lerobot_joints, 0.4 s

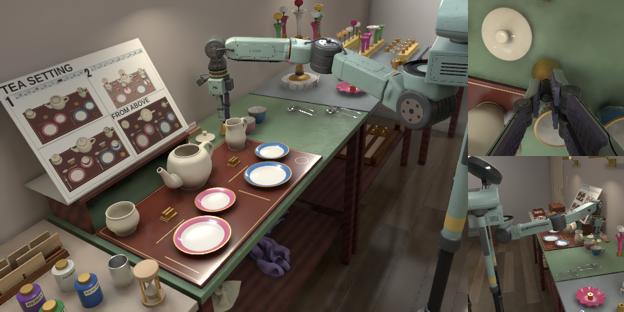R joints 29 102 -90 57 -80 97 18, 881 1 75, 0 0 -100, 19 -98 0, 11. Torso joints 545. Base. Camera 120 1090 643, 49 -72 -49, -85 -51 -9
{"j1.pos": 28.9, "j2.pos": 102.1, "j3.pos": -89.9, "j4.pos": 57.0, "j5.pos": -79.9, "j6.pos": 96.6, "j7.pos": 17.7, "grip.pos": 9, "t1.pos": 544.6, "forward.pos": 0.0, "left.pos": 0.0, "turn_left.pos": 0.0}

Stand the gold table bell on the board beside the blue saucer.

{"j1.pos": 25.9, "j2.pos": 107.9, "j3.pos": -87.7, "j4.pos": 49.7, "j5.pos": -77.6, "j6.pos": 103.2, "j7.pos": 14.7, "grip.pos": 0, "t1.pos": 544.7, "forward.pos": -0.2, "left.pos": -0.2, "turn_left.pos": 0.0}
